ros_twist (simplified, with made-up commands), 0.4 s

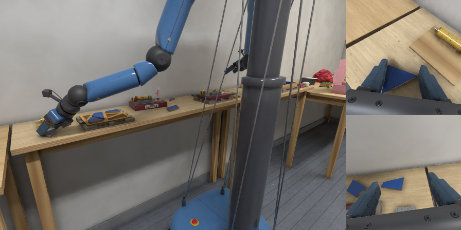R 414 -466 171, 82 5 -57, 6 -100 0, 94. L 343 721 24, 60 47 -64, 61 -79 0, 62. Base. Camera -558 758 325, 77 -56 -31, -59 -81 0

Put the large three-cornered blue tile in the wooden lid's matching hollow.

right_twist: {linear: {x: 0.000, y: 0.000, z: 0.000}, angular: {x: 0.00, y: 0.00, z: 0.00}}
right_gripper: {position: 0.094}
left_twist: {linear: {x: 0.000, y: 0.000, z: 0.015}, angular: {x: 0.00, y: 0.00, z: 0.00}}
left_gripper: {position: 0.051}
cmd_vel: {linear: {x: 0.000, y: 0.000}, angular: {z: 0.000}}
